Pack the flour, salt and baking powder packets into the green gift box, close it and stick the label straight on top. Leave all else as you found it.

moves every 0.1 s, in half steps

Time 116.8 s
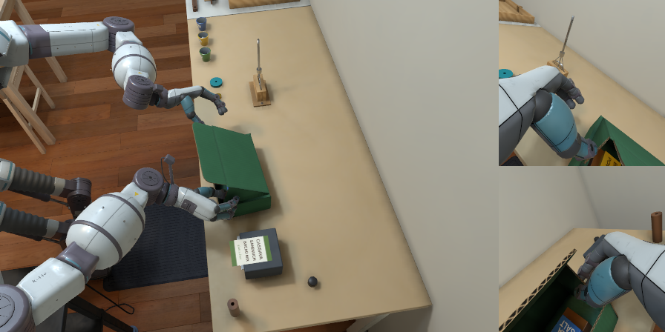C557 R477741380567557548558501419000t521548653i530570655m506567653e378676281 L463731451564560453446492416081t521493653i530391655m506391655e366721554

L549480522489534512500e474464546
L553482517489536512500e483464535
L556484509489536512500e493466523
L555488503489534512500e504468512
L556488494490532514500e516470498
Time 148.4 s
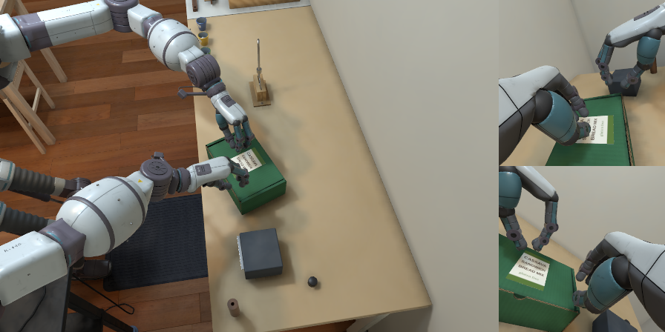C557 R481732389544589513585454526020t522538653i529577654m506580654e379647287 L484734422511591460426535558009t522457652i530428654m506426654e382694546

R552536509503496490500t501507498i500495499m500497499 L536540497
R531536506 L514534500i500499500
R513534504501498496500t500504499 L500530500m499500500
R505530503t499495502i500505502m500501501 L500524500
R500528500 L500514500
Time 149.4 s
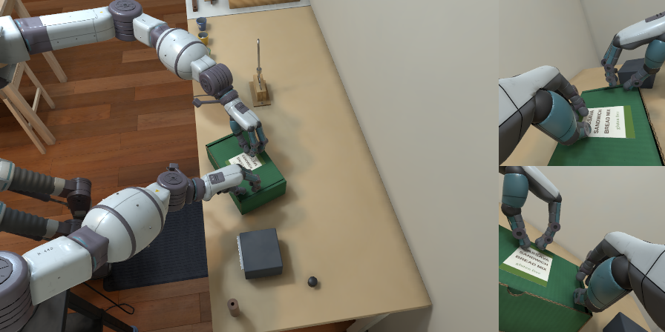C557 R488743390548586516582450527015t522542652i529578655m506578654e385657290 L494743425513591460425536556011t522458653i530426654m505426654e385699541

Rt499492502 L538504501
L531504478
Rt500492502 L525504460t498501501
Rt500491502 L523504461
Rt500490502 L523504461t499502501
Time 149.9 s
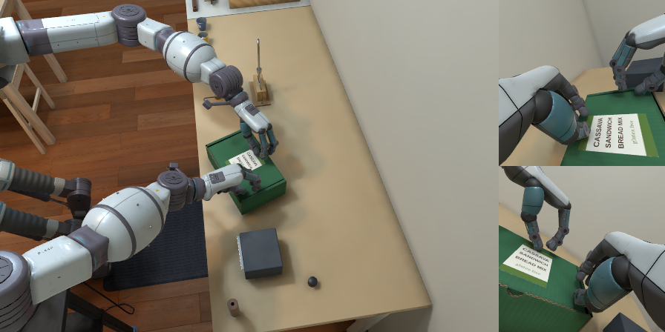C557 R489743391548586516582450527016t521541652i529578655m506578654e385657290 L501742421513591460425535556011t521458653i530426654m505426654e389699533

L519506461
Rt500489502 L497506464e510490485
Rt500489502 L471508468
Rt500488502 L456506474t501502500
R502510500 L454504476t501503500
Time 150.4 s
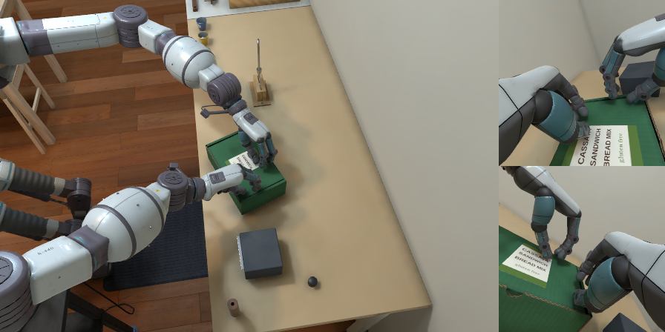C557 R489742391548586516582450527017t522540653i529578655m506578654e385657290 L500743413514591460425536556010t520457653i530426654m505426654e391697530

R502494498t500487502 L469486482
R499474494t500485502i500502500m500502500 L483468492t501504500i500498500m500498500
R495456480t500483502i500506500m500505500 L480450503t501506500i500495500m500494500e496468519
R489446465t500492500i500507500m500507500 L465446511t501507500i500492500m500491500
R483442450t500502499 L449440513t500508500i500491500m500491500
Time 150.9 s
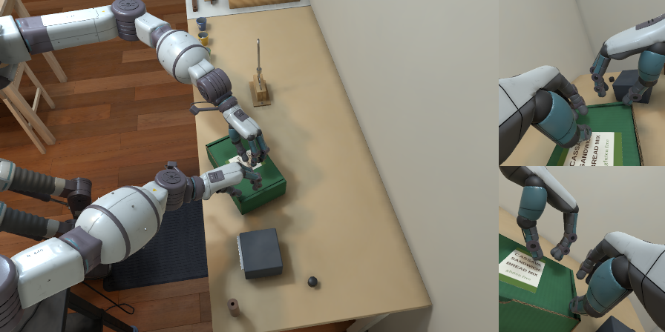C557 R489737388548587516582450527037t522524655i529582655m506582654e381653287 L492736411514591460425535556020t521463653i530422654m505422654e389692535

R482440440t500507499 L440442516
R481442434 L436442517
R483442434 L436444519500500502500e472466548
R483442434 L436444519
R484446440 L440444516
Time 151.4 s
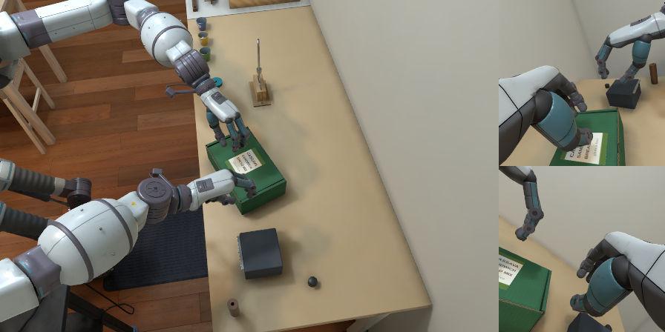C557 R484721372548586516582449527035t522530654i530585655m506586655e364648276 L476720416514591460425536555034t521469653i530415654m505415654e382685547

R487466461 L459466510
hold
R502502498
hold
hold
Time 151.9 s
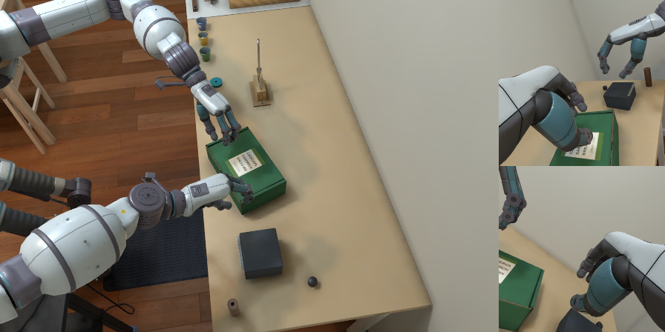C557 R482717367548586516582450527035t522530654i530585655m506586655e359646273 L471716418513591460425535555034t521469653i530415654m505415654e380683550

hold
hold
L498498500
R500500500
hold
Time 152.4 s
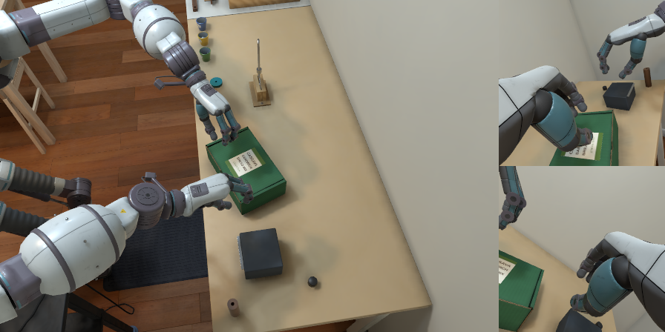C557 R482716367548586516582450527035t522530654i530585655m506586655e359646273 L470716417513591460425535555034t521469653i530415654m505415654e380683550

hold
hold
hold
hold
hold
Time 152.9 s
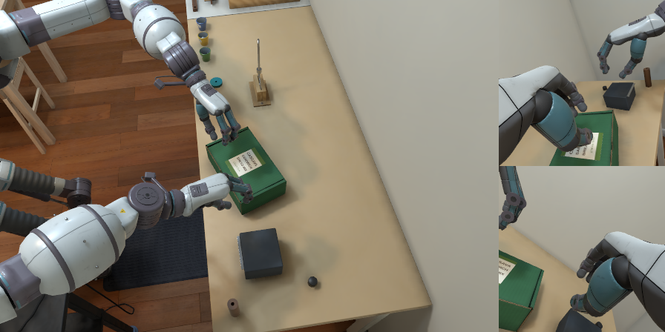C557 R482716367548586516582450527035t522530654i530585655m506586655e359646273 L470716417513591460425535556034t521469653i530415654m505415654e380683550

hold
hold
hold
hold
hold
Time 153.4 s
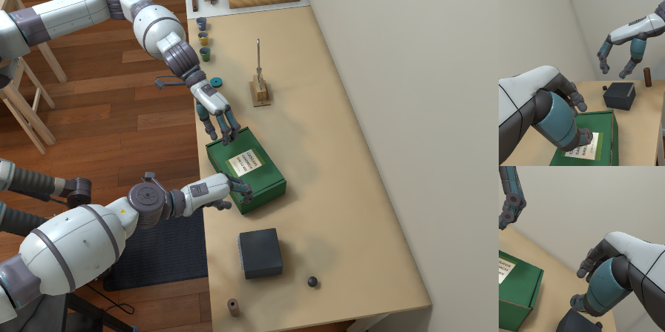C557 R482716367548586516582450527035t522530654i530585655m506586655e359646273 L470716417513591460425535556034t521469653i530415654m505415654e380683550

done
